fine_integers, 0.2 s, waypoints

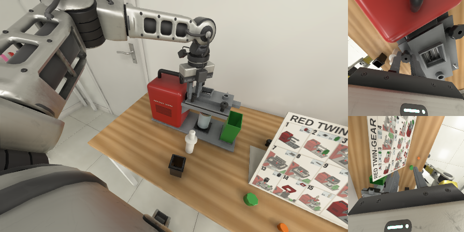R 380 -300 357, 0 1 -100, -91 -42 0, 38. L 501 138 243, -1 -1 -100, 73 -69 0, 24. Base. Head 26 45. Camera 113 35 514, 64 31 -71, 44 -90 0
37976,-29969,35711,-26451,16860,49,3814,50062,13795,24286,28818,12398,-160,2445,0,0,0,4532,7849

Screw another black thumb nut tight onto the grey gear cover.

37976,-29967,35714,-26452,16864,52,3814,50154,13833,24286,30914,5486,-171,1456,8,-3,-2,4508,7854
